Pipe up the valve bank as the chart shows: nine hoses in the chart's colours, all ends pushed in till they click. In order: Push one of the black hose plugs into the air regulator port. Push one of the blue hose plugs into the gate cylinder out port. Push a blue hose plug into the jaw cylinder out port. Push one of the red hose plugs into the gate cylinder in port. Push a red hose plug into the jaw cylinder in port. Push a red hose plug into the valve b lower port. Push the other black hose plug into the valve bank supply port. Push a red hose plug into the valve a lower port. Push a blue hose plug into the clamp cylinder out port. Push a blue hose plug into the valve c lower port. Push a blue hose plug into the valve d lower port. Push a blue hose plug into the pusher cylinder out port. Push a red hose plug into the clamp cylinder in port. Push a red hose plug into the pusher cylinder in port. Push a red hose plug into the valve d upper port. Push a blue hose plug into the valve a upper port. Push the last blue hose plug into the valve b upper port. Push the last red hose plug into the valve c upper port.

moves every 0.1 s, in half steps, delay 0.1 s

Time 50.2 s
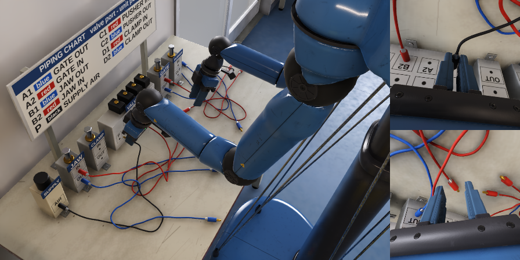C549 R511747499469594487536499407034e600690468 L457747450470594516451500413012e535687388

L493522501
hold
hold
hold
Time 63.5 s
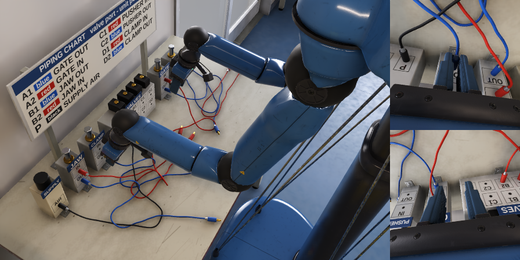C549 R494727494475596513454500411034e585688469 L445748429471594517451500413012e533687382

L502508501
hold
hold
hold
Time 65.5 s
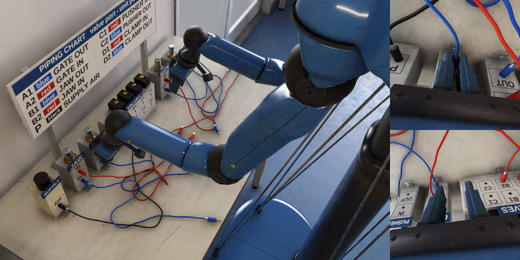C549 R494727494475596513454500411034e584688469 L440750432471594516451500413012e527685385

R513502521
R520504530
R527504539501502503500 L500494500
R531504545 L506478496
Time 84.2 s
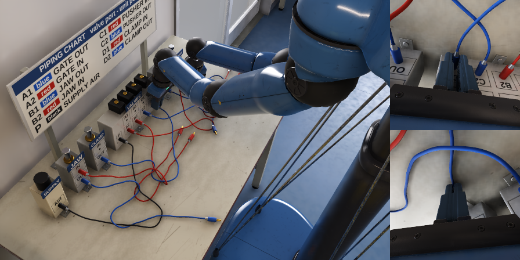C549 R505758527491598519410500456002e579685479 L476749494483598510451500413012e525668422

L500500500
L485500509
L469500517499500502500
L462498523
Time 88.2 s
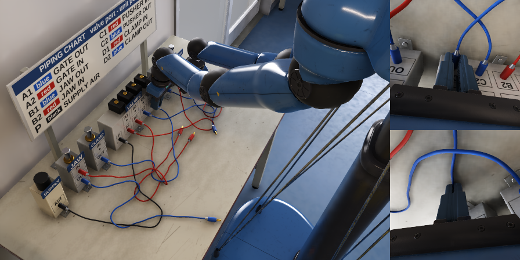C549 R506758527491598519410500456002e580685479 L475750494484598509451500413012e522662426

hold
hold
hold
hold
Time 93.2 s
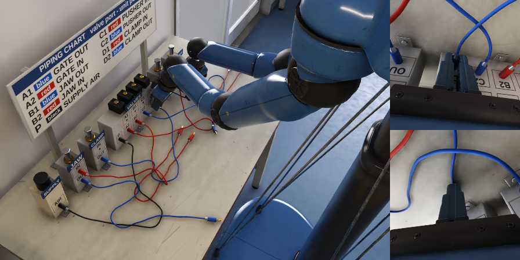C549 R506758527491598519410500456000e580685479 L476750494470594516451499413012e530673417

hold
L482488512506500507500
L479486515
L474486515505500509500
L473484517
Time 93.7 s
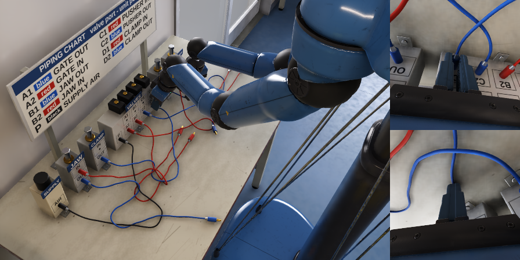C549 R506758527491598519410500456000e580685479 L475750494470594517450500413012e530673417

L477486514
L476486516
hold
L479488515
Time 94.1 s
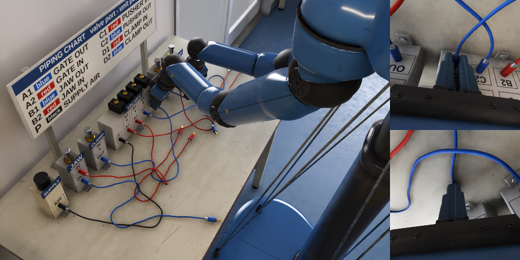C549 R506758527491598519410500456000e580685479 L475750495470594516450499413012e529672418

L488492508505500504500
L498498504502500501500
L499500502
L499500502
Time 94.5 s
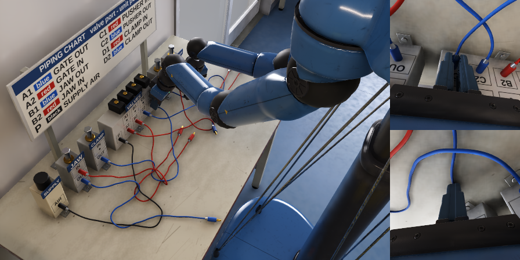C549 R506758527491598519410501456000e580685479 L475750495470594517451500413012e529672418

L499500502500500500500
hold
R497504503500500500522 L499500502500500500522
R497502501
hold
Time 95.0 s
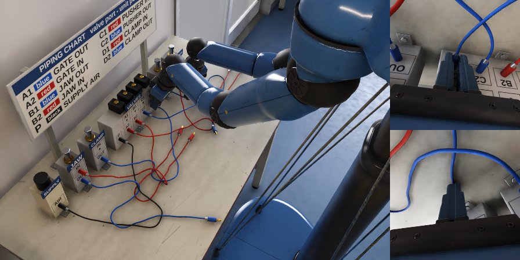C549 R506758527492598519410501456000e580685479 L475750495470594517451500413012e529672418

R497502501501500503500
L500496500
L506478496
R502504501 L515454491
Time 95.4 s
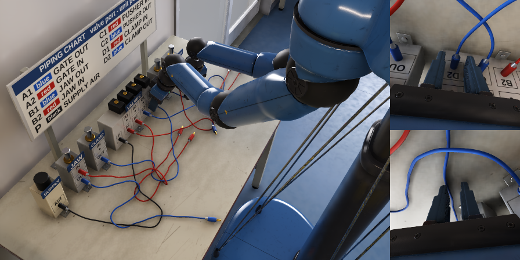C549 R506758527491598519410500456022e580685479 L475749495470594517451500413034e529673417

R502506501 L526428485500506500500
R502506501500500500484 L533414477500516500500
L540440467498540499500
L543478459498566499500
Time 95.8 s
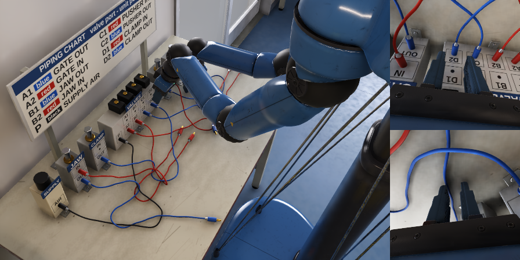C549 R506758527491598519410500456022e580685479 L480734492470594519446500416034e534679410

L540504456498578499500
L537514457500582500500
L536518456500582500500
L538518455498582499500
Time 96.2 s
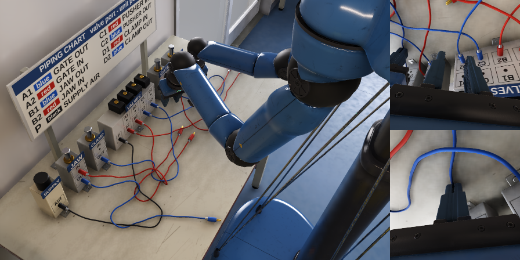C549 R507758527491598519410500456002e580685479 L490733482485594531409499458034e540685396

L538518455498582499500
L539520453500580500500
L542534446500570500500
L543548442498556499500
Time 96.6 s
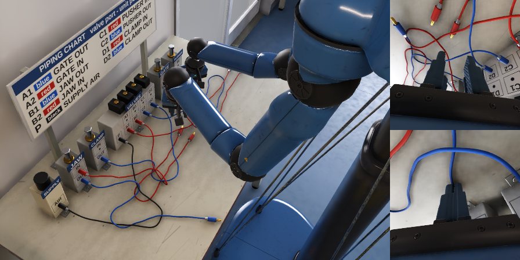C549 R506758527491598519410501456002e580685479 L499738471508594534403499525034e543689386

L534546454498532499500
L520536472500510500500
L508520486
L502508496
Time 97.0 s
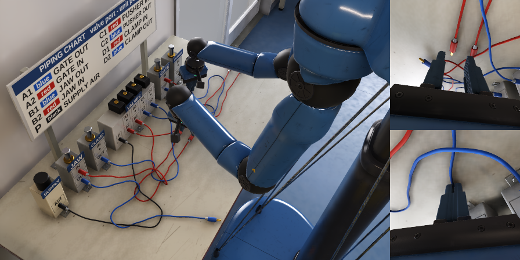C549 R506758527491598519410501456002e580685479 L506746462515594531410499545034e547690381

hold
hold
R496496498500500500520 L499508502500502500496
R498490499 L500516504
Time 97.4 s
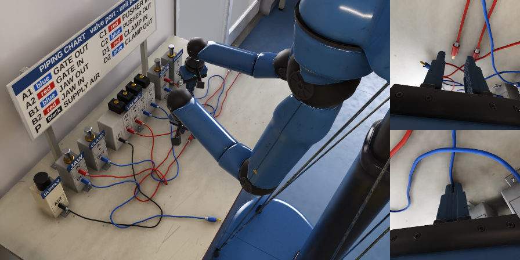C549 R506758527491598519410501456002e580685479 L506747461515594531411499545034e547690381

R497492501 L502522505
L504524506
L504524506500502500500
L502524505
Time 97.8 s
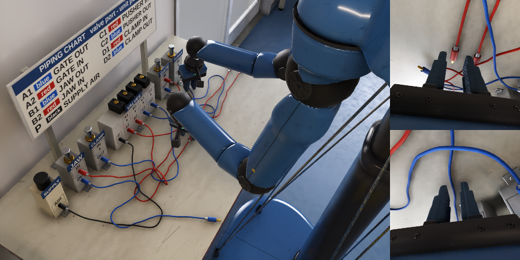C549 R506757527491598519410501456022e580685479 L507752463515594531411500545030e546690381

R500504500 L502522505
R498510499 L503520503
R498512499 L501514503
R500508500 L499510502
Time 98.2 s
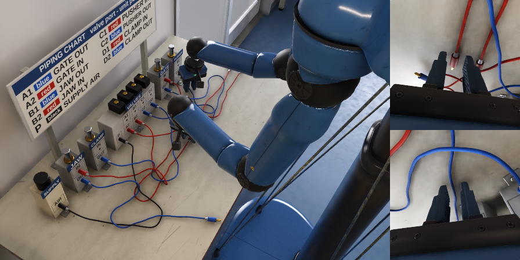C549 R506758527492598519410501456022e580685479 L507757464516594530411500546030e546689383

R500504500
hold
hold
R500502500500500500478 L500500500500500500477
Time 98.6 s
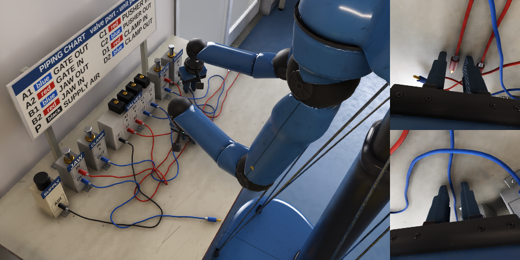C549 R506759527491598519410500456022e580685479 L507758464515594530411500546030e545689383

hold
hold
hold
hold
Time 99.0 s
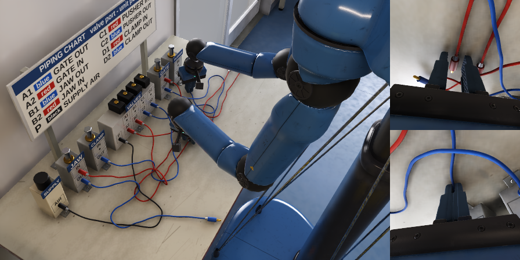C549 R505759527491598519410500456003e580685479 L507758464515594531411500546018e546689383

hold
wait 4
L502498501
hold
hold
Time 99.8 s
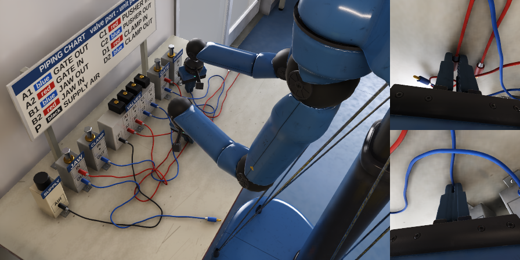C549 R505759527491598519410500456003e580685479 L507758464515594531411499546012e546689383

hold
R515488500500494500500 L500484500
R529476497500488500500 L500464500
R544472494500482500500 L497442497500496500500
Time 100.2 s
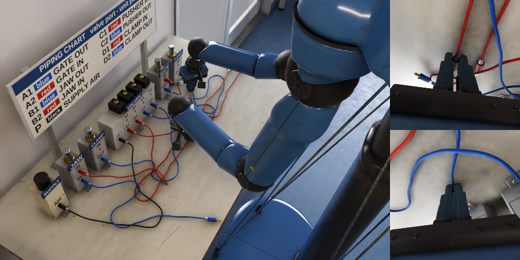C549 R508757527490598519411500454003e581686478 L507756464515594531411500546012e546689383

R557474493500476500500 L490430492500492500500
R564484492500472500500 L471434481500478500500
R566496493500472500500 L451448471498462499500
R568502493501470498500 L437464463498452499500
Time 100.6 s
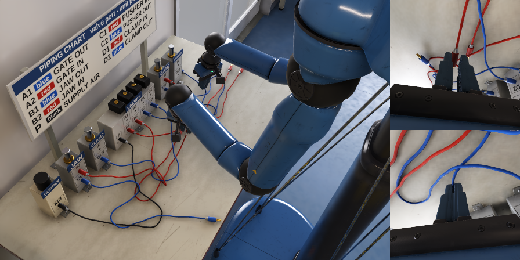C549 R520753525487598516422500438003e593689473 L503741461511594532406499534010e547690381

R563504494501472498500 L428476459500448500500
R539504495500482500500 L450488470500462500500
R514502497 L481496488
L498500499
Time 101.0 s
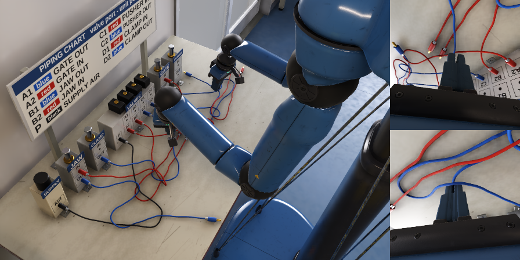C549 R531753524484598514433500425003e603691467 L491737454501594534400500504003e547690378

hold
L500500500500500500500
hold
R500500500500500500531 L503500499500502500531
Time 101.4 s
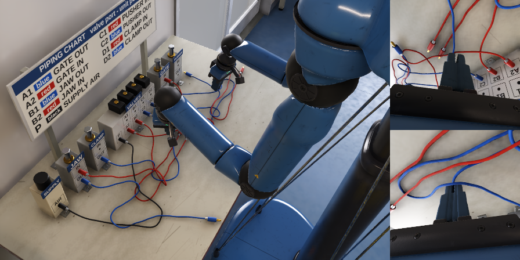C549 R531753524484598514433500426003e603691467 L490737454501594534400500503003e547690378

R500504500 L507504503500506500500
R500508500 L513510510500514500500
R500506500 L522516516500522500500
R497500501 L529520519500528500500
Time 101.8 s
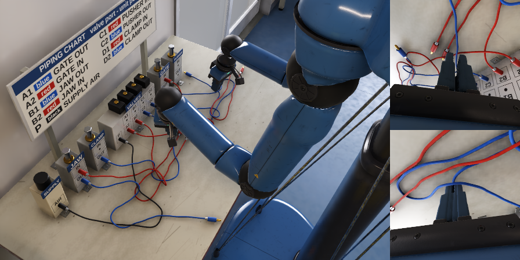C549 R531755524484598514433500426009e603691467 L493739455504594534401500511016e547690379

R485490509 L530522521500530500500
R467478521502498501500 L530522521500530500500
R444470540503494503500 L531522519500530500500
R434470555504490506500 L527520518500528500500
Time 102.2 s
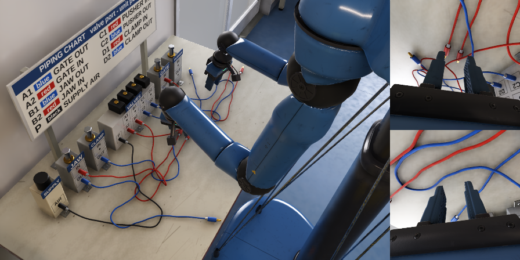C549 R526752528484598515434500425034e600690470 L500744460511594532406500534034e546690381

R433476567507482509500 L520516515500522500500
R440486571510476513500 L513510510500514500500
R457490558508480512500
R474494537505486509500
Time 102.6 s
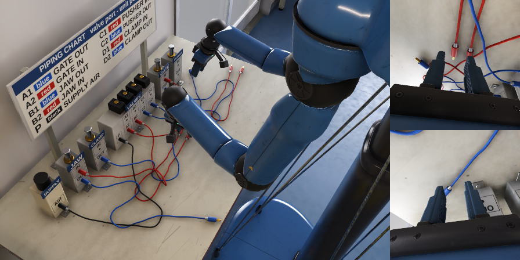C549 R511747543473595517447500415034e587687482 L503747463516594530412500547034e545689383

R487496516
R497498503
R500498500502500501500
hold
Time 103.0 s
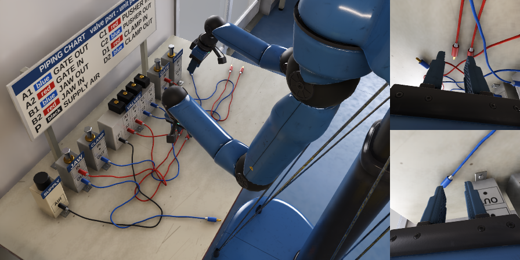C549 R509747545471594517449500414034e586686483 L503747462516594530412500547034e545689383

R500502500500502500504
R499510508500514500500
R498518514500526500500
R497524518500534500500
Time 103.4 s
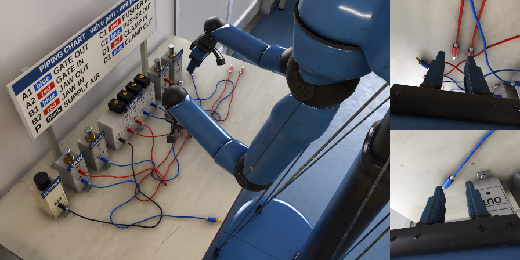C549 R509748547472594519443500418038e586686483 L504747462516594530412500547034e545689383

R497530518500534500500
R496532516500526500500
R495530511500514500500
R498524506500506500500
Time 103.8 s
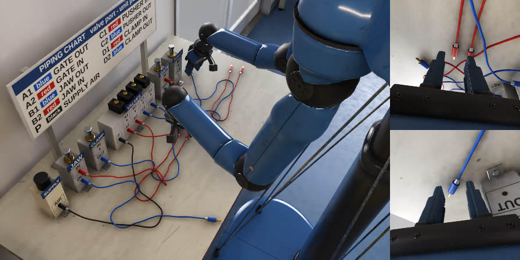C549 R508755550477594525427500432038e582684485 L503747462516594530412500547034e545689383

R498516504502502501469
hold
hold
hold
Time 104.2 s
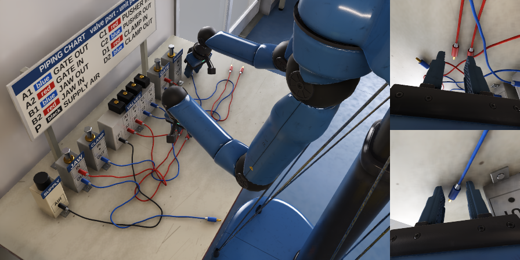C549 R507758551477594526425500433038e581683487 L503747463516594530412500547034e545689383

hold
hold
hold
hold
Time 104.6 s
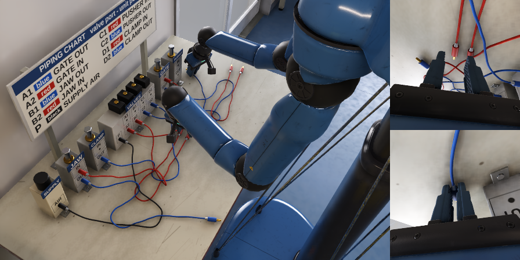C549 R507758551477594526426500433013e581683486 L503747462516594530412500547034e545689383

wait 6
R509490493500496500500
R520480484500490500500
R525472471500482500500
R522466457500476500500
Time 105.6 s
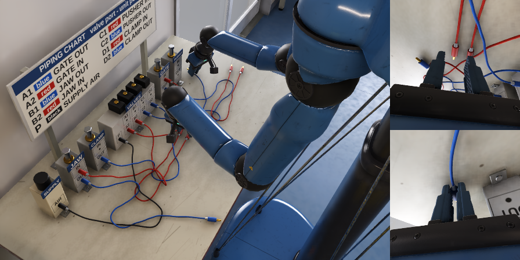C549 R510756549476594525428500431012e584685484 L503747463516594530412500547034e545689383

R505470446500474500500
R484480439498474499500
R470488442498476499500
R463492454500480500500
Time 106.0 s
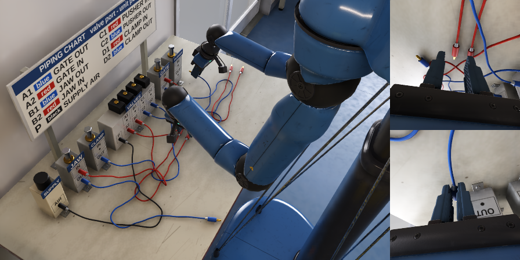C549 R511750538472594520443500418012e590688478 L504747462516594530412500547034e545689383

R465498479500488500500
R473502502
R486500507
hold
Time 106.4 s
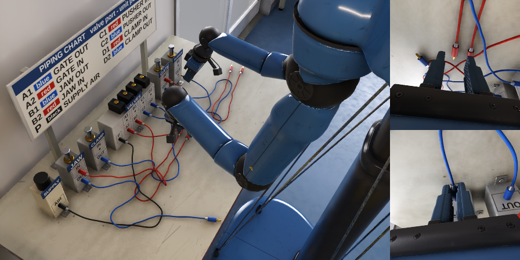C549 R504749533471594517451500413012e587687478 L503747462516594530412500547034e545689383

hold
R496500505 L503508503500498500490
R490502509 L504518506500496500500
R483500510 L503522508500494500500
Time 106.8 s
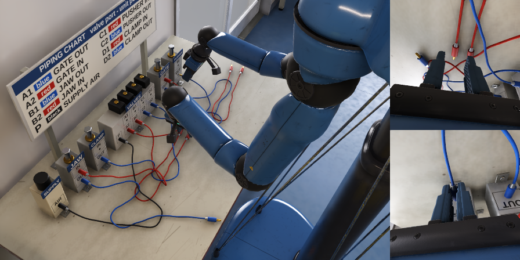C549 R503749534471594517451500413012e585686479 L504748463516594530411500546034e545689383

R481500509 L503524508502494501500
R478496512503500503500 L505526509502496501500
R474492515504500506500 L505524509500496500500
R474492515 L501522507
